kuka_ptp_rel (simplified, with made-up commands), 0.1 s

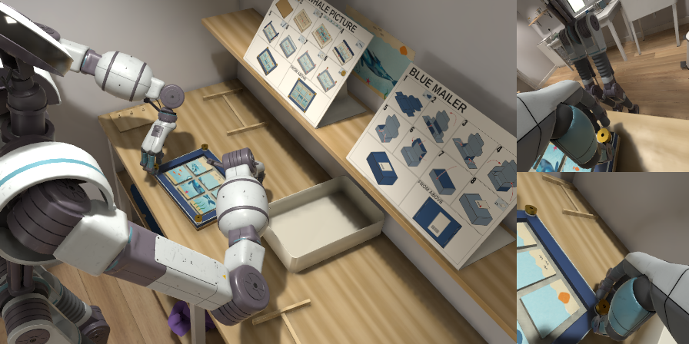R joints 56 21 -68 95 26 -66 36, 657 110 54, 0 -3 -100, 86 52 -1, 31, tips 21 32 154, 34 83 155, 9 83 154. L joints 59 69 -76 102 105 -82 -113, 429 377 56, 0 1 -100, 76 65 0, 31, tips 21 -32 154, 34 -83 154, 9 -84 155. Torso joints 548. Base. Camera -26 -972 1342, 40 61 -68, 86 -51 5

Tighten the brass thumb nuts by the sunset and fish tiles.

R: PTP_REL {A1 2.01, A2 0.61, A3 -1.54, A4 -1.86, A5 8.20, A6 3.27, A7 -10.84}
R: GRIP(30.7)
L: PTP_REL {A1 -1.60, A2 1.80, A3 0.82, A4 0.94, A5 1.48, A6 5.54, A7 5.38}
L: GRIP(30.6)
